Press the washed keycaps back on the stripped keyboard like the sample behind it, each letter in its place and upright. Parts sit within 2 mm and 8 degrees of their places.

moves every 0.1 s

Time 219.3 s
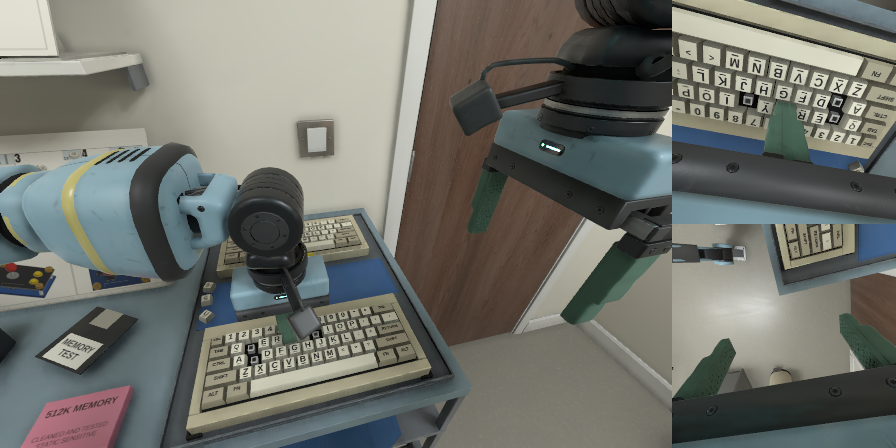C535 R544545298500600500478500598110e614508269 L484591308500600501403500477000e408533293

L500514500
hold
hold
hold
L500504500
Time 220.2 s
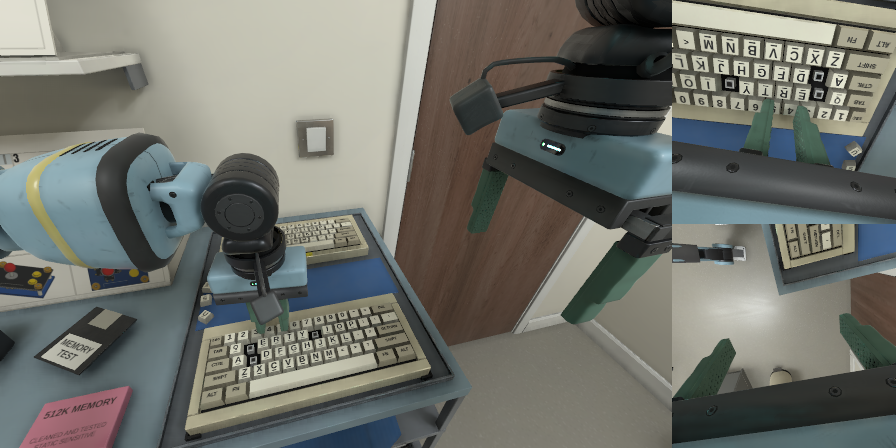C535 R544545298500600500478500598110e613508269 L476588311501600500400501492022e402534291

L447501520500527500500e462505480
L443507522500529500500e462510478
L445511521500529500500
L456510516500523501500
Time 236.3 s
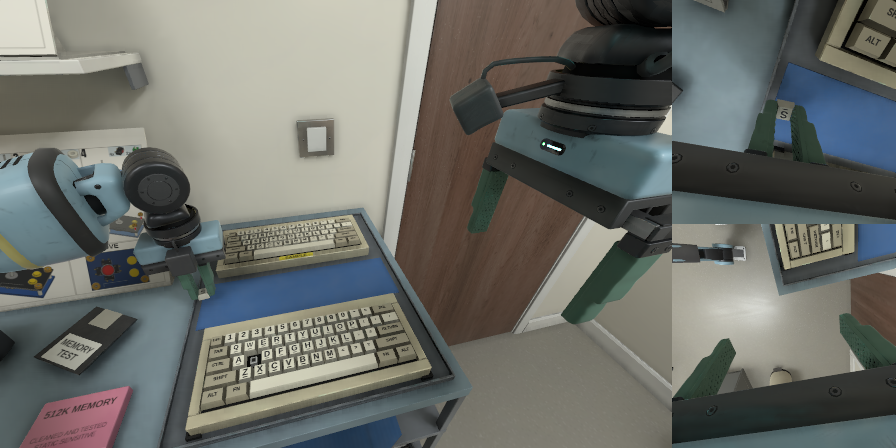C535 R544545298500600500478500598110e613508269 L443592330500600500593499535017e383543280

L508494491499477500500
L512498488500465500500
L515499485500456500500e502495501
L516499484500453500500e502493501
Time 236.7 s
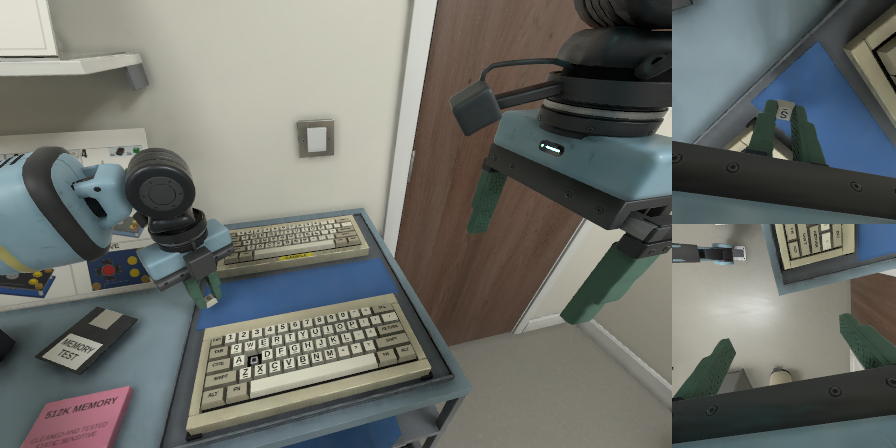C535 R544546298500600500478500598110e613509269 L448592324501600500560499580017e384543280

L517498484500452500500e503494502
L516495483499452500500e506495504
L516490484500452500500e505493503
L516491484500451500500e506490503
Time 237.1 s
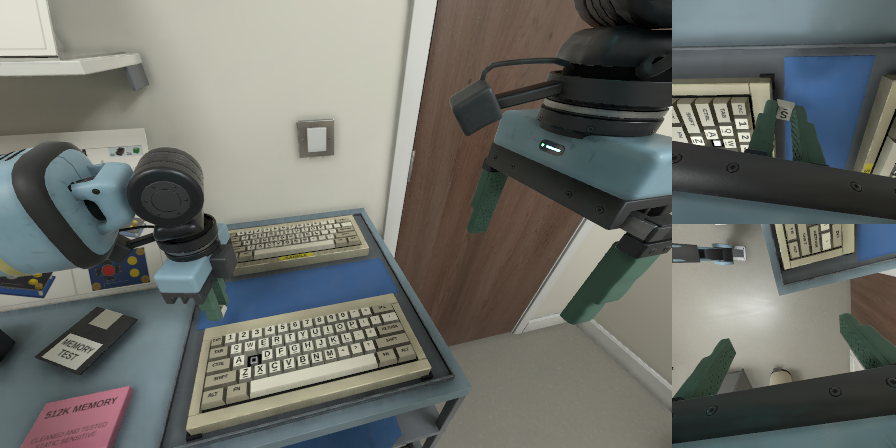C535 R544546298500600500478500598110e613508269 L456589317500600501492499600017e386540281

L516493484499452500500
L516496484499452500500
L517499483500452500500
L517500484500452500500e507492504
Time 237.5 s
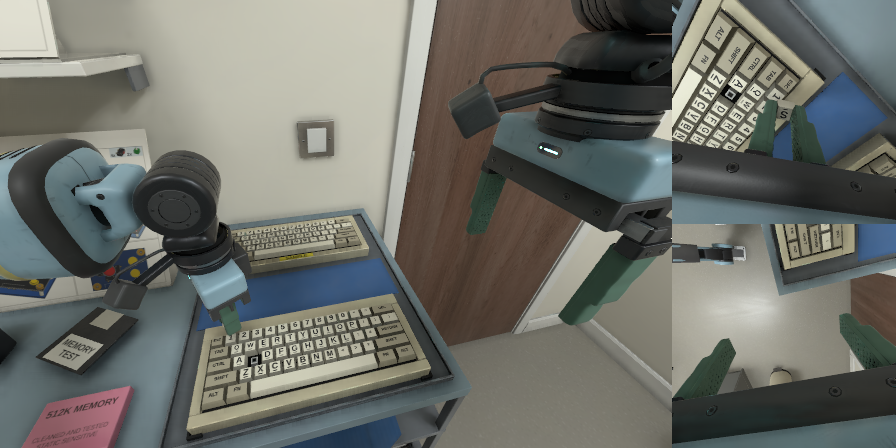C535 R544546298500600500478500598110e614509269 L463588310500600500428500570017e389537283

L516500484500452500500e508490504
L516500484500452500500e508491504
L517500483500450500500
L515501485500455500500
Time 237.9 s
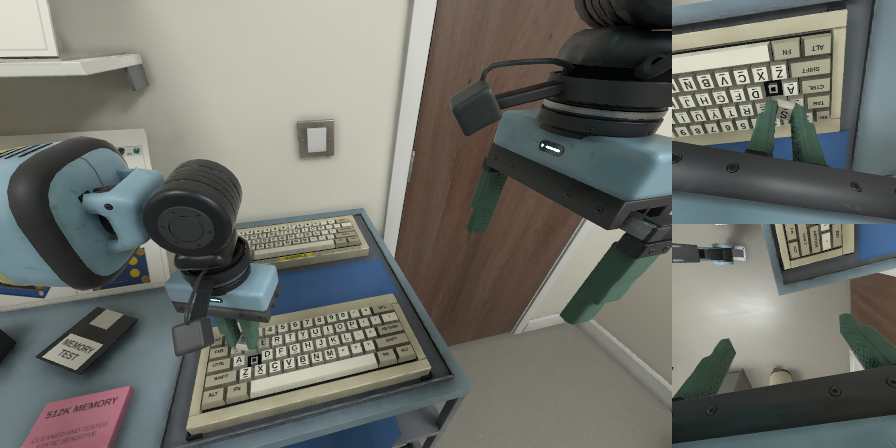C535 R544546298500600500478500598110e614508269 L469588304500600500401500513017e394533286

L510505489500467500500
L506505494500480499500
L503503497500490499500
L501501499500496500500
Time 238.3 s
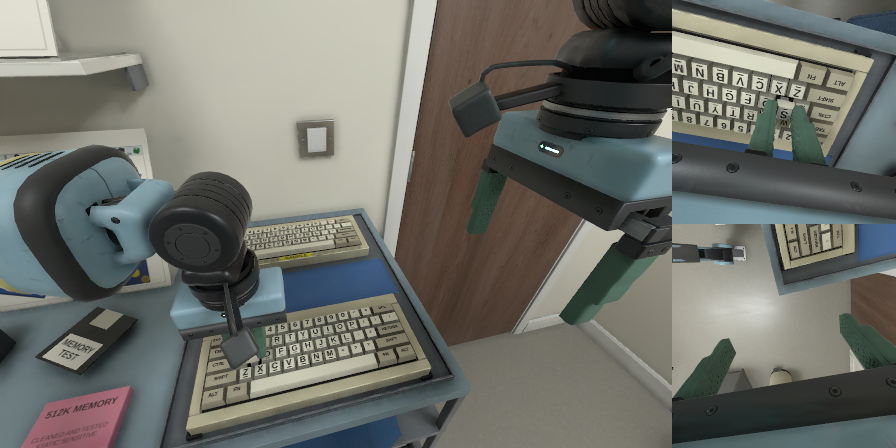C535 R544546298500600500478500598110e614508269 L472589300500600500402501478017e395532287

hold
L500500500
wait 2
L500503500
L500506500
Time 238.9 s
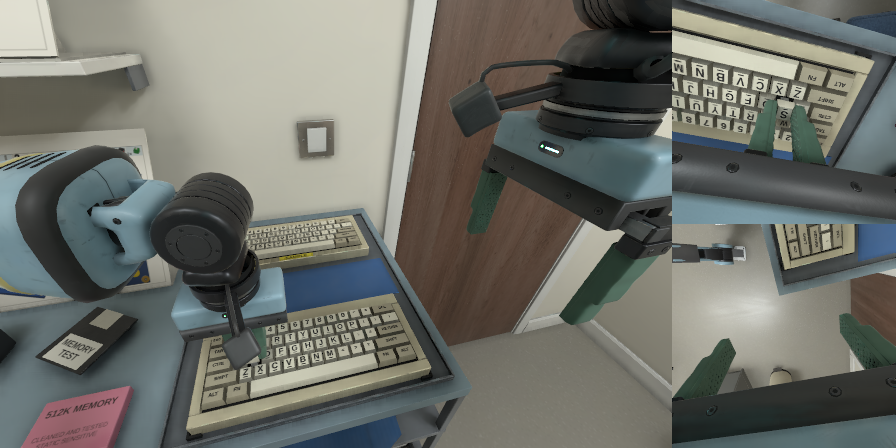C535 R544546298500600500478500598110e614508269 L472590300500600500403500477017e396533287

L500506500
L500503500500500500510
L500501500500500500504
hold
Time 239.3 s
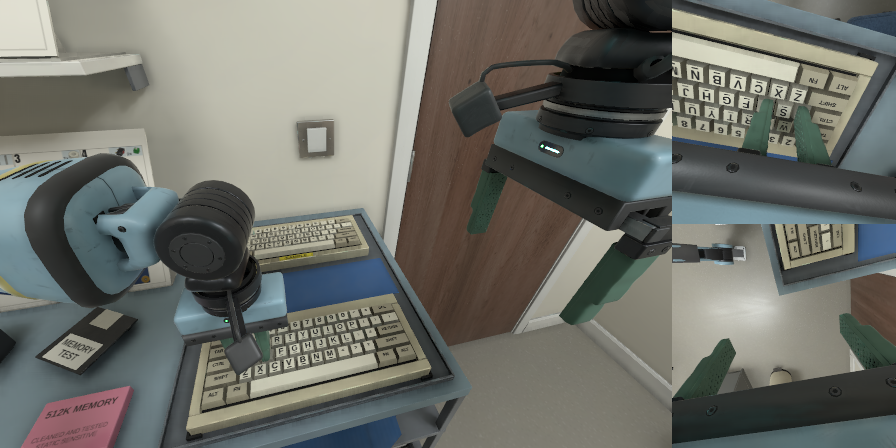C535 R544546298500600500478500598110e614508269 L472591300500600500403500477021e396534287

hold
hold
L500498500
L500496500500500500479
hold
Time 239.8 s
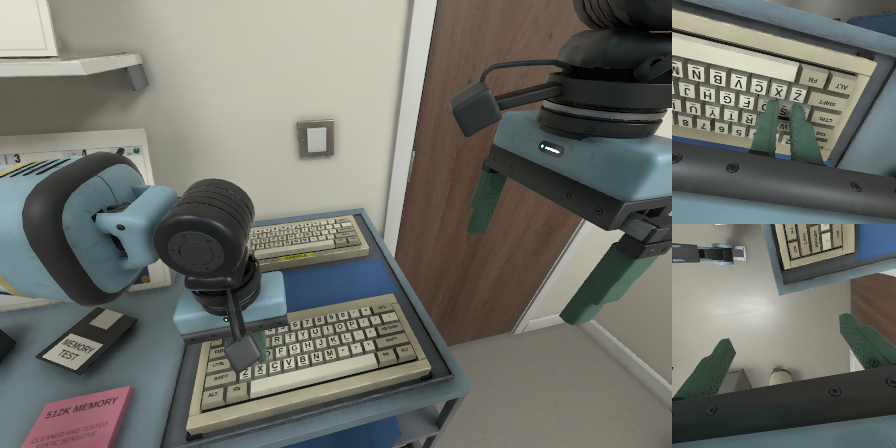C535 R544546298500600500478500598110e614508269 L472591300500600500403500477007e396533287

hold
hold
hold
L500504500
L500508500e499500500
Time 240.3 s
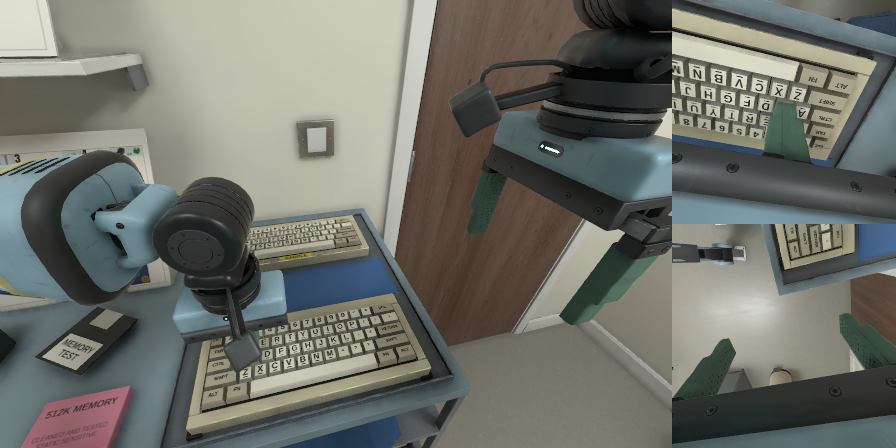C535 R544546298500600500478500598110e613508269 L472591300500600500403500477000e396533287

L500511500
L500514500
L500515500
hold
hold
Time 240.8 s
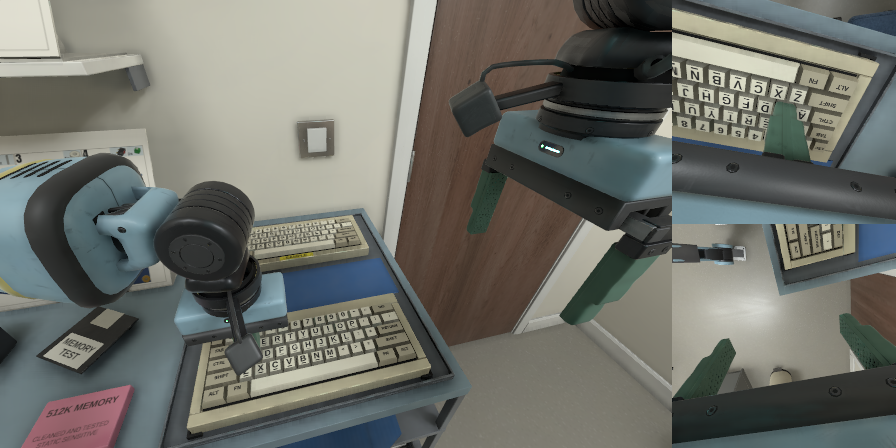C535 R544546298500600500478500598110e614509269 L472592300500600501403500477000e396533287

L500504500
L499493500499500500540
L495478500499500500540
L490463500500500500540
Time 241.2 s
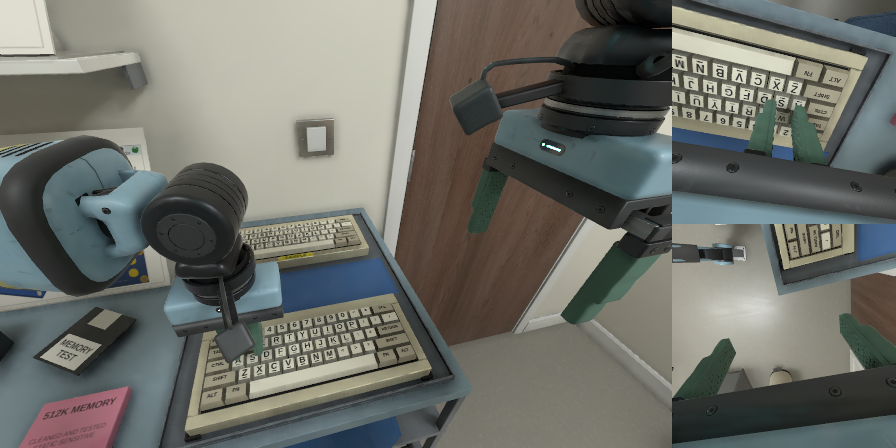C535 R544545298500600500478500598110e613508269 L471585300500600500403500477025e395531286

L483454499500500500540
L480452500500500500540e485479483
L482462501500500500540e488483485
L488476500500500500540
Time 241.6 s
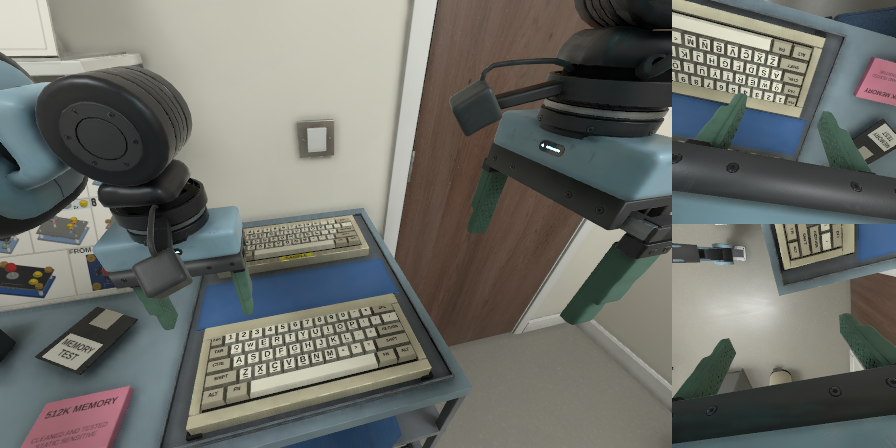C535 R544546298500600500478500598110e614508269 L463567300500600500403500477083e389523279

L494490499500500500535
L499497500
hold
hold
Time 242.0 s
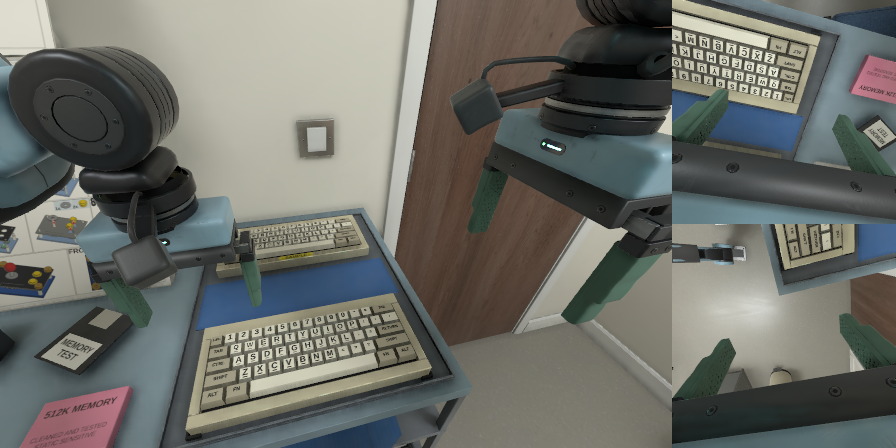C535 R544545298500600500478500598110e613508269 L462565300501600500403501477110e388522278

hold
hold
hold
hold
